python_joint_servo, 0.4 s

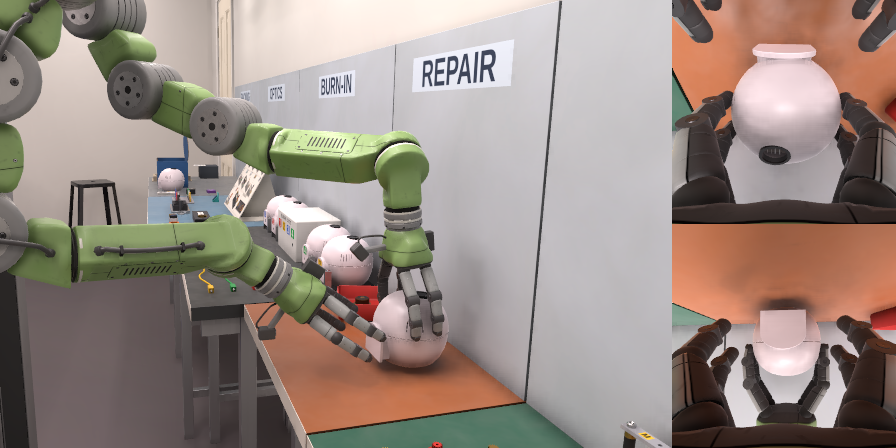R joints -18 -32 13 106 144 41 110, 468 -135 65, 82 1 -57, -2 100 0, 112, tips 18 -64 147, 18 64 147, -18 63 147, -18 -63 147. L joints -37 33 26 30 145 100 98, 559 -133 82, 12 1 -99, -4 100 1, 107, tips 20 64 148, 18 -60 149, -18 -60 149, -18 65 148. Torso joints 791. Base. Camera 191 -974 402, 27 94 -19, 96 -27 2
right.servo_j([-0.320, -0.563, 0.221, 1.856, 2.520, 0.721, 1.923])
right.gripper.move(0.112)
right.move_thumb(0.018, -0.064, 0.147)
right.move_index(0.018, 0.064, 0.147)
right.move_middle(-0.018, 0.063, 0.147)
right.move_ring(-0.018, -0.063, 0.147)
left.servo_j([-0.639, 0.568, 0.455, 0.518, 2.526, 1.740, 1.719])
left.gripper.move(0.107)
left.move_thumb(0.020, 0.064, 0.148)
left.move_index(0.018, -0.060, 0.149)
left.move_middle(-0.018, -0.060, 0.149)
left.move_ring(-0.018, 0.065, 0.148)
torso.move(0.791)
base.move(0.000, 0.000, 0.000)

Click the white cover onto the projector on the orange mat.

right.servo_j([-0.319, -0.562, 0.220, 1.855, 2.520, 0.720, 1.922])
right.gripper.move(0.126)
right.move_thumb(0.018, -0.073, 0.147)
right.move_index(0.018, 0.073, 0.147)
right.move_middle(-0.018, 0.074, 0.147)
right.move_ring(-0.018, -0.073, 0.147)
left.servo_j([-0.639, 0.582, 0.429, 0.509, 2.536, 1.715, 1.731])
left.gripper.move(0.094)
left.move_thumb(0.020, 0.061, 0.149)
left.move_index(0.018, -0.055, 0.150)
left.move_middle(-0.018, -0.054, 0.150)
left.move_ring(-0.018, 0.059, 0.149)
